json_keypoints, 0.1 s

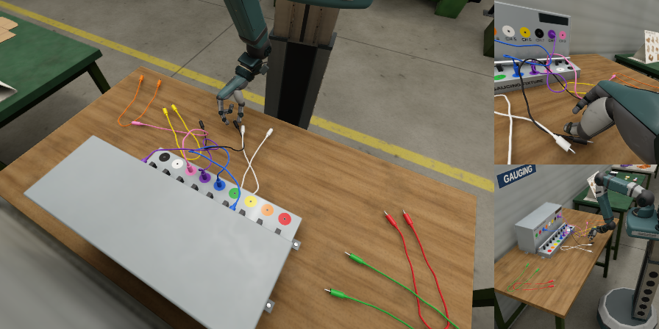R 428 -107 874, 47 30 -83, 53 -85 0, 12, tips 15 27 125, 15 66 125, 7 43 74. Camera 929 135 1447, -51 -20 -83, -35 94 -1
{"arm": {"points": [371.6, -142.5, 973.9, 419.3, -93.3, 874.0, 436.6, -120.7, 874.0], "thumb": [14.8, 27.1, 124.6], "index": [15.0, 65.8, 125.2], "middle": [6.6, 43.3, 73.8]}}

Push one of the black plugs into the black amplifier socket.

{"arm": {"points": [365.6, -140.7, 971.8, 413.3, -91.4, 872.0, 430.6, -118.9, 871.9], "thumb": [14.8, 27.5, 124.2], "index": [15.3, 65.4, 124.9], "middle": [6.5, 43.2, 73.0]}}
